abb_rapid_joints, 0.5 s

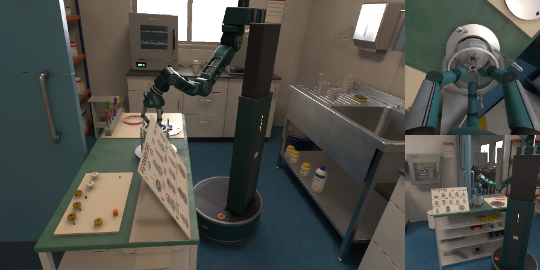R joints -89 44 74 -27 -88 -141, 139 557 163, 0 0 -100, -73 -69 0, 28, tips 0 -22 152, 20 11 152, -19 11 152. Torso joints 688. Base. Camera -710 1354 655, 52 -74 -43, -80 -60 5
MoveAbsJ [-89.0,43.9,74.4,-27.2,-88.3,-140.9], vmax, fine, tool0;
g_MoveTo 28.0;
Set_thumb [0.0,-21.9,152.1];
Set_index [19.7,11.4,152.1];
Set_middle [-19.4,11.2,152.4];
Set_torso [687.7];
Set_base [0.0,0.0,0.0];

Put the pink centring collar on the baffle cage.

MoveAbsJ [-88.9,45.5,76.2,-27.1,-91.3,-142.5], vmax, fine, tool0;
g_MoveTo 57.5;
Set_thumb [0.0,-39.1,152.1];
Set_index [34.3,19.7,152.1];
Set_middle [-34.1,19.6,152.4];
Set_base [-0.3,0.0,0.0];
